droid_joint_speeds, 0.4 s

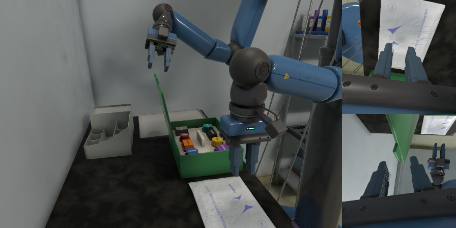R joints -3 11 115 47 -101 -72, 508 -34 313, 19 73 -65, -96 2 -27, 40. L joints 13 -9 116 0 -107 -104, 367 282 122, 0 0 -100, 100 -2 0, 26. Torso joints 744. Base. Camera 581 717 432, -13 -93 -35, -99 16 -5

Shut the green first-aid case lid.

[-0.16, 0.00, -0.17, -0.10, 0.19, -0.05, 0.68, 0.00, 0.00, 0.01, 0.00, 0.00, 0.00, 0.73, 0.000, 0.000, 0.000, 0.000]
